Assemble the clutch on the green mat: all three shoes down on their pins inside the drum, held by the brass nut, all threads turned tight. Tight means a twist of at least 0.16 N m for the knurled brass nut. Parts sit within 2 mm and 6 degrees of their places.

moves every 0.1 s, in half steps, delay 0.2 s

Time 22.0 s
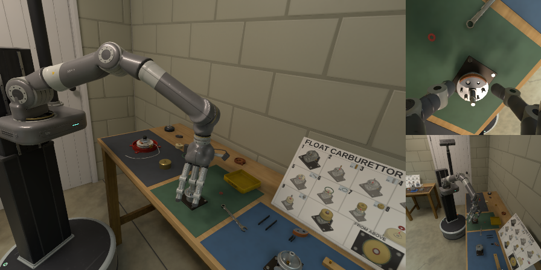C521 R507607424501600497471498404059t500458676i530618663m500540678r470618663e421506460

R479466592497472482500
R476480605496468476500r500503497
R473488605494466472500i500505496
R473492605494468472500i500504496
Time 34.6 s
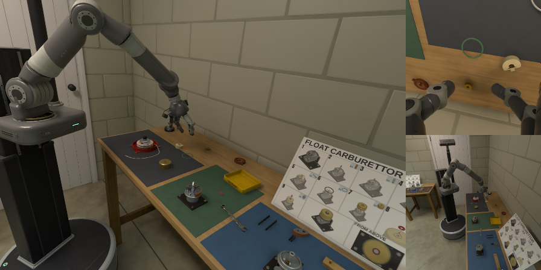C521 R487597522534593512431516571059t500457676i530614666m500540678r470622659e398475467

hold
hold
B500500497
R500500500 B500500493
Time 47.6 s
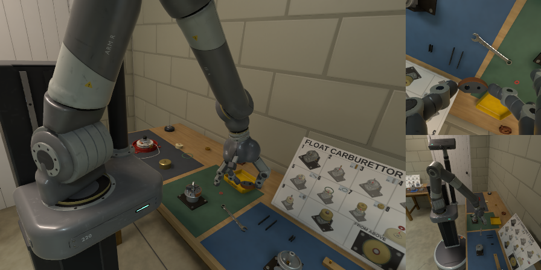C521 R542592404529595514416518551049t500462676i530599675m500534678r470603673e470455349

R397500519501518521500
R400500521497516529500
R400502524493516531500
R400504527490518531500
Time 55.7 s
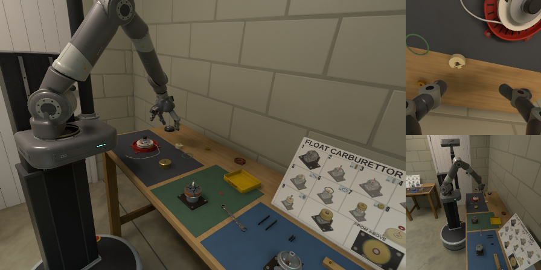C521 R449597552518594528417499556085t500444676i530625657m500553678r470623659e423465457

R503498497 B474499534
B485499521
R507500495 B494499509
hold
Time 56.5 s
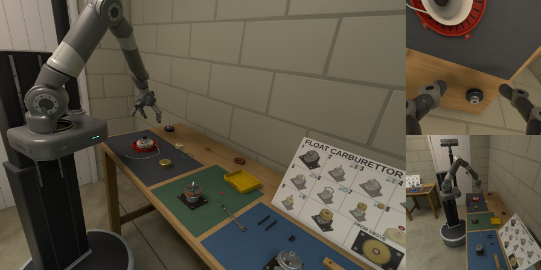C521 R431596564516594530413499549085t500444676i530625657m500553678r470623659e411465470

R502500501 B500500500
R504500517499500502500
R514500537495500503500
R526500563488498505500
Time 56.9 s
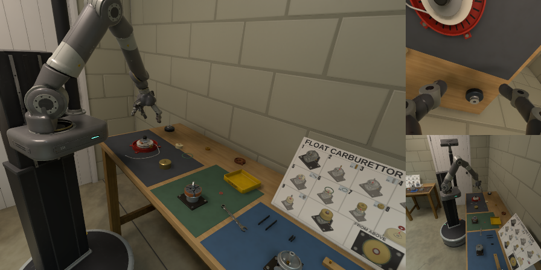C521 R432596566515594529413499549085t500444676i530625657m500553678r470623659e412466471

R536500582482496509500
R542502591486496507500
R543504595
R543504595501498498500
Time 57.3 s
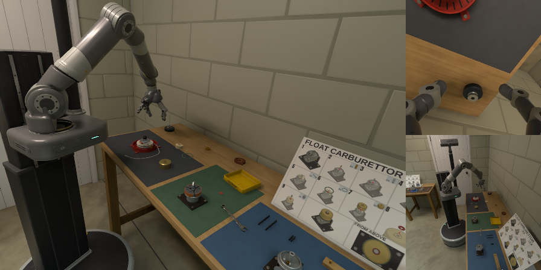C521 R439597582510598520412499547085t500444676i530625657m500553678r470623659e422479483

R542510594503496497500
R541522588507496495500
R536534576511498496500
R525550549515498494500
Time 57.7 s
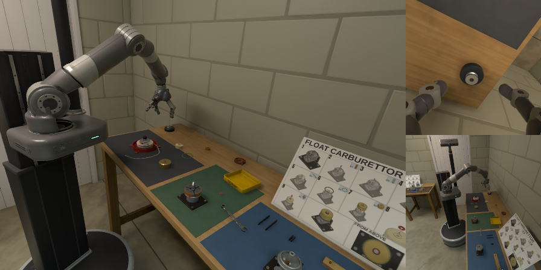C521 R448600602510597521410499544085t500444676i530625657m500553678r470623659e426495497

R512564526517498496500
R505556509513498497500
R503540503
R500520500
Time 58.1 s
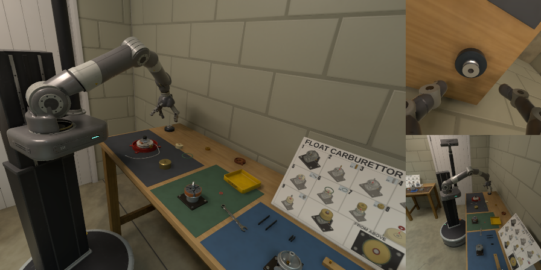C521 R451612610511595529410497543085t500444676i530625657m500553678r470623659e428503502

hold
R500498497501500498500
hold
hold
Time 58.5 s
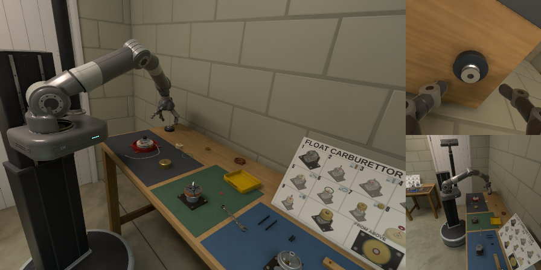C521 R451614610512595530410498543085t500444676i530625657m500553678r470623659e429504502

R501516498
R503534497
R503546497
R501548498t500504500m500496500r500502498
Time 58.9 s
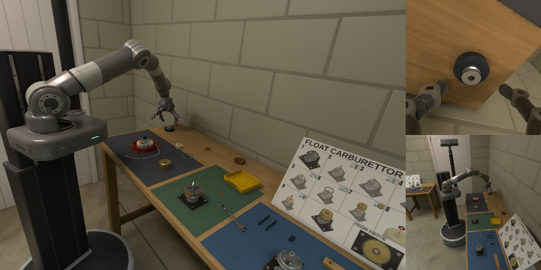C521 R452618610512595530410498543085t500444676i530625657m500553678r470623659e429506503

R500536497t500505500m500495500
R500522497
R500510500t500505500m500495500
Rt500505500m500495500
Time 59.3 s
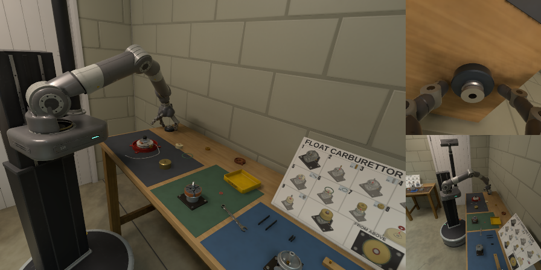C521 R452626609512595530410498543078t500448676i530625657m500549678r470622659e430510504

Rt500505500m500495500
R498500499t500505500m500495500
Rt500501500m500499500
Rt500507499i500497503m500490498r500501499
R498498499t500513498i500493506m500479496r500498502
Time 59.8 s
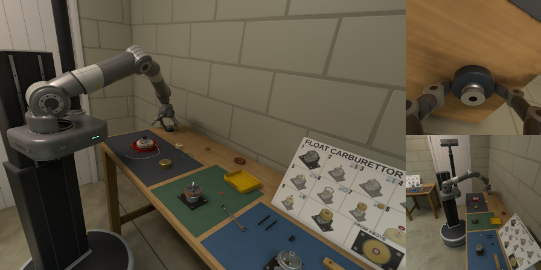C521 R452626609512595530410498543071t500451676i530625657m500545678r470622660e430510505

R498482499t500519497m500472494r500494505
R500462500i500493506r500492507
R501432498t500520497i500492506m500472494r500491506
R504414493500502500500i500492506r500493505
R511414478503506500500i500492506r500493505
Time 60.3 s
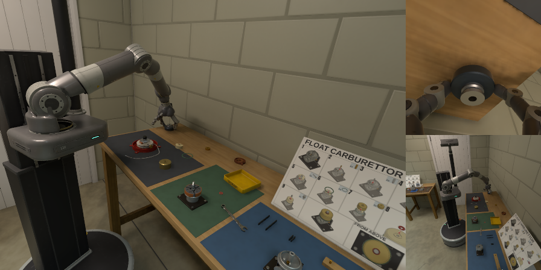C521 R452621609512595530410498543067t500453676i530618663m500543678r470615666e429506503

R520430457506512499500i500492505r500492505
R532450433505516497500i500493504r500495503
R540466414504518495500i500497502r500499500
R542478405501520498500i500495502r500498501
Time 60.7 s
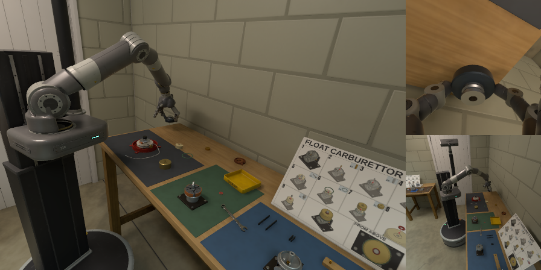C521 R455605603515593532413497549067t500453676i530608670m500543678r470605672e428492492

R540484404500520500500i500495503r500496502
R539488402499520502500i500496502r500495503
R536492400499520502500i500495502
R534492399500520503500
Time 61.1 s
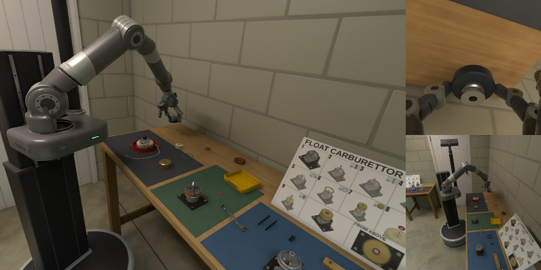C521 R465600582521593531421498561067t500453676i530602673m500543678r470602673e426481479

R533494400499520504500
R531494399497518503500i500496501
R529496399497518503500
R527496398497520503500
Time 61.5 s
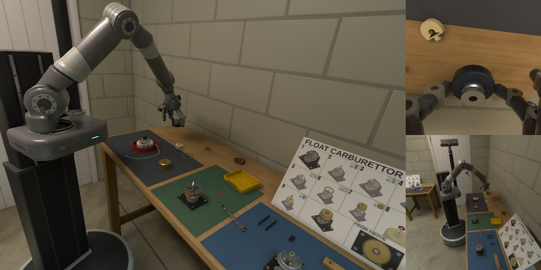C521 R472599560524593528431496572067t500453676i530597675m500543678r470600675e424473467

R525496397499520502500
R524496398499520502500
R523498397497520503500
R521498396497520503500
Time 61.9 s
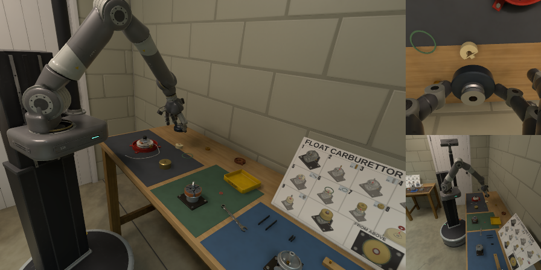C521 R478598537526593524442495582067t500453676i530594676m500543678r470600675e421467457

R521498396497520500500
R520496397497520500500
R517498397499520502500
R518500396499520502500
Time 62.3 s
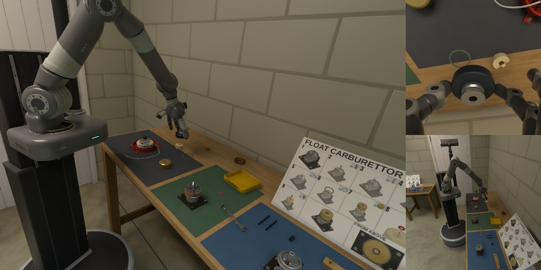C521 R483598514529594519456496590067t500453676i530594676m500543678r470600675e416463448

R518498396497520500500
R517498395497520500500
R518498396497520500500
R518500396499520502500
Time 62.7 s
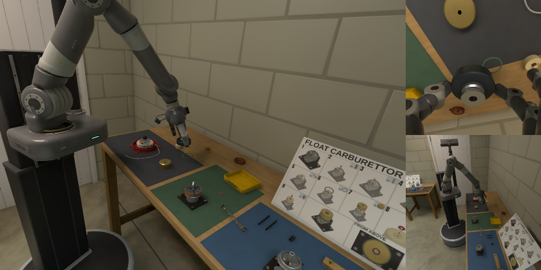C521 R488598488531594513472496596067t500453676i530594676m500543678r470600675e412460440

R520498397497520500500
R520498397497520500500
R521498398498520499500
R523500397498522499500
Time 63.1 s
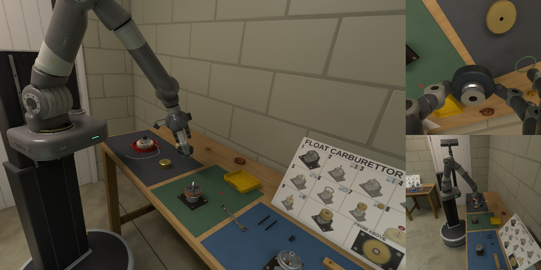C521 R491598468532595508485497599067t500453676i530594676m500543678r470600675e410460433

R524500395497522500500
R523500397497520500500
R524500398498518499500
R521504406500514500500
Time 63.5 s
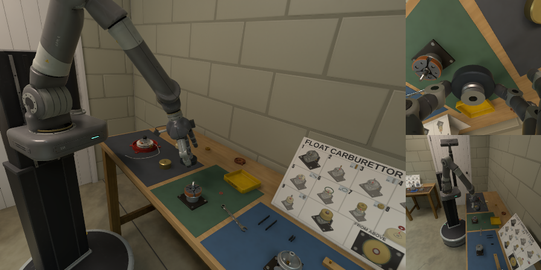C521 R497599442532595501502498600067t500453676i530594676m500543678r470600675e410460426

R519506420500508500500
R512512448500504500500
R506514474
R502508491
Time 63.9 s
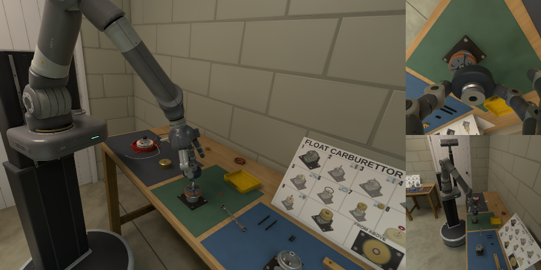C521 R501601425532595499510497599067t500453676i530594676m500543678r470600675e412463418

hold
hold
hold
hold
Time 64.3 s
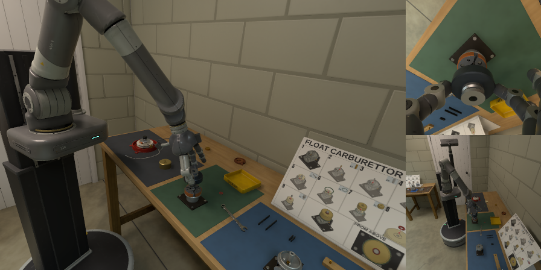C521 R502602424532595499510498599067t500453676i530594676m500543678r470600675e413464417

R501514498
R505528497502500501500
R505536497500500503500
R503536497
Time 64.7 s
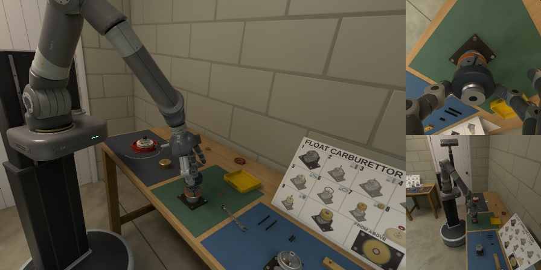C521 R502606423532595499510497599067t500453676i530594676m500543678r470600675e415465417

R500528500500500500500
R500520500
R500518500
R499520502
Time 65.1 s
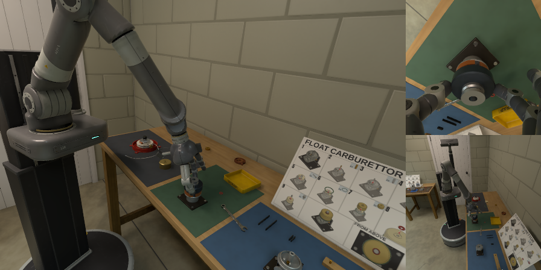C521 R503612423531595499510497599067t500453676i530594676m500543678r470600675e420469416

R500518500
R500514500
R498508499
hold
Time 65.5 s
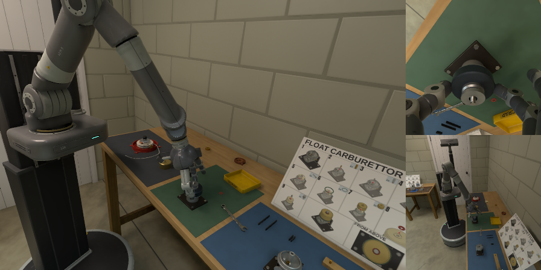C521 R503616423531595499510497599067t500453676i530594676m500543678r470600675e423471417

hold
R500500500t500514498m500478496
Rt500505499m500492499
Rt500499500m500501500
Rt500498500m500502500
Rt500497500m500503500
Rt500496500m500504500
R500498500t500492500i500513493m500508500r500512493
R500484500t500494500i500517491m500506500r500514491
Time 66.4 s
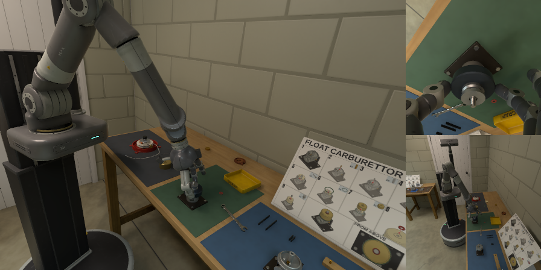C521 R503616423531595499510498599074t500450676i530594676m500547678r470600675e423471417

R499464502t500504500i500529482m500496500r500523483
R500446510498498499500t500512500m500488500
R505438522496494499500
R511448550494488498500t500512500m500488500
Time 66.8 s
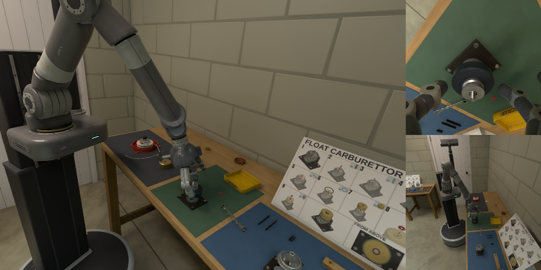C521 R503611423531595499510498600079t500447676i530617664m500550678r470615665e418467417

R516464578495482496500t500512500m500488500r500503497
R521480595497478497500t500501500m500498500
R524488600498476499500t500507499i500498501m500490498r500500499
R521494600498476499500t500506500i500500499m500496500r500503497
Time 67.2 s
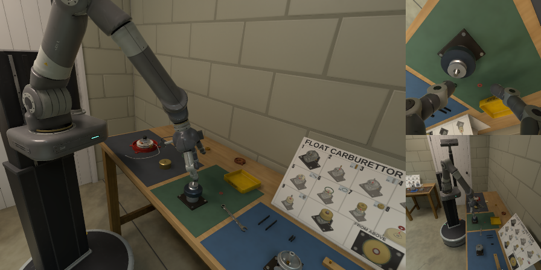C521 R505601436534594499499501600050t500461676i530624657m500535678r470622659e416464424

R523496602500478497500t500507499i500499500m500490498r500502498
R520498605501478498500t500502500i500502498m500500501r500505495
R520498602500476500500t500504499i500501500m500495499r500504496
R520498602498476499500t500501500i500502499m500503501r500503497
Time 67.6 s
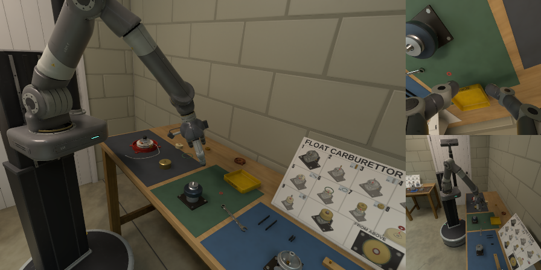C521 R511600462534594505479502598038t500466676i530623658m500528677r470620661e421467430

R519500603500478497500
R517502605500478497500r500503497
R516502604500476497500r500506494
R516502604499476502500
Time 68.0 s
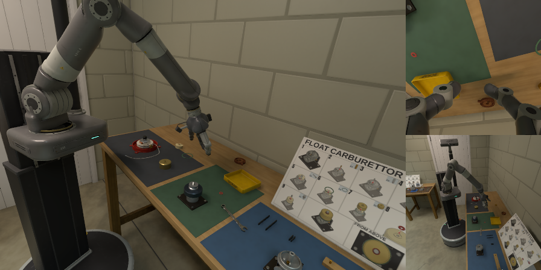C521 R515600485534594510462504593039t500467675i530625656m500530678r470618663e428471437

R514500602495478506500
R514502605493478512500
R513504607492476519500
R511508603489478522500
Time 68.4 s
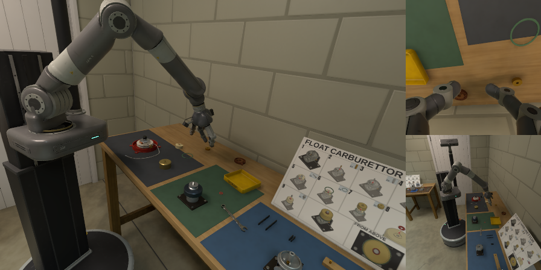C521 R518600505529595512448505585039t500467675i530625657m500530678r470619662e438480445

R511512597488480524500
R506518590489480522500
R504528583490480518500
R503544565491482514500
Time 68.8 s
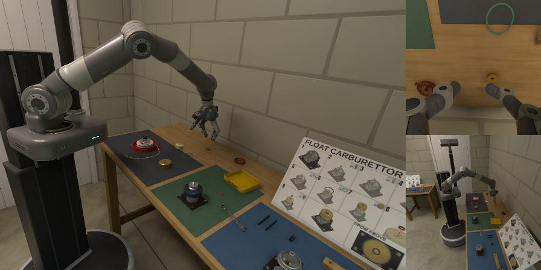C521 R520603530507600506433500574039t500467675i530625657m500530678r470619662e449498461

R503562541494486511500
R502564520498492506500
R501548506
R500528500
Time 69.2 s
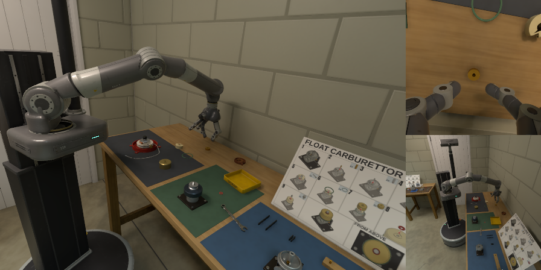C521 R520615540497600502425497566039t500467675i530625657m500530678r470619662e453516474

hold
R501502498
hold
hold
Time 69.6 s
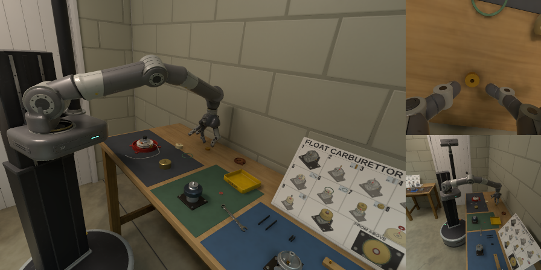C521 R520619540498600502425497566039t500467675i530625657m500530678r470619662e453518474

hold
R500510500
R499522502
R499532502
R500530500t500503500m500496500
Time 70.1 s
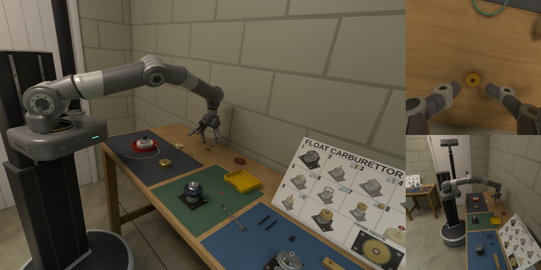C521 R520621540498600502425497566039t500467675i530625657m500530678r470619662e454519474

R500522500t500504500m500495500
R500514500
R500508500t500504500m500495500
Rt500504500m500495500
